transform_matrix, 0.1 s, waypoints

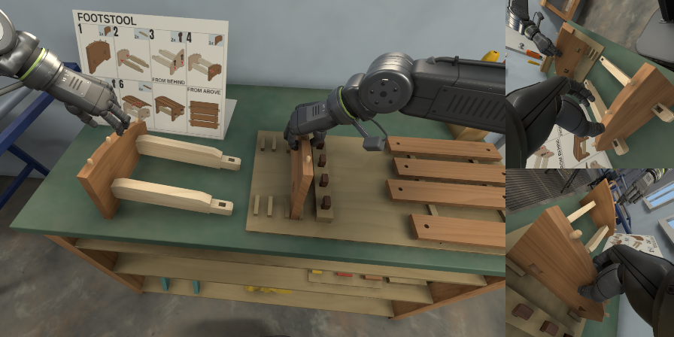R 509 -130 892, 25 -4 -97, 16 99 0, 13, tips 13 23 105, 19 49 105, 6 48 106, -8 33 50, -18 33 45. L 534 253 943, 28 9 -96, 18 97 15, 39, tips 13 -13 105, 20 -65 106, 6 -64 105, -9 -33 56, -18 -33 50. Base. Head -4 51. Camera 153 -5 1272, 62 -4 -79, -6 -100 0
right matrix: -0.954 0.158 0.255 0.509 0.153 0.988 -0.039 -0.130 -0.257 0.002 -0.966 0.892; gripper: 0.013; thumb: 0.013 0.023 0.105; index: 0.019 0.049 0.105; middle: 0.006 0.048 0.106; ring: -0.008 0.033 0.050; little: -0.018 0.033 0.045
left matrix: -0.944 0.181 0.276 0.534 0.214 0.972 0.095 0.253 -0.252 0.149 -0.956 0.943; gripper: 0.039; thumb: 0.013 -0.013 0.105; index: 0.020 -0.065 0.106; middle: 0.006 -0.064 0.105; ring: -0.009 -0.033 0.056; little: -0.018 -0.033 0.050
base: 0.000 0.000 0.000
head: -0.063 0.883

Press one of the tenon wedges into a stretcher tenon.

right matrix: -0.953 0.166 0.252 0.509 0.161 0.986 -0.043 -0.130 -0.256 0.000 -0.967 0.892; gripper: 0.001; thumb: 0.015 0.044 0.098; index: 0.018 0.040 0.102; middle: 0.005 0.038 0.101; ring: -0.008 0.034 0.048; little: -0.017 0.033 0.044
left matrix: -0.944 0.181 0.276 0.534 0.214 0.972 0.094 0.253 -0.251 0.148 -0.957 0.944; gripper: 0.056; thumb: 0.013 0.009 0.104; index: 0.014 -0.088 0.104; middle: 0.005 -0.037 0.068; ring: -0.009 -0.034 0.055
head: -0.054 0.883
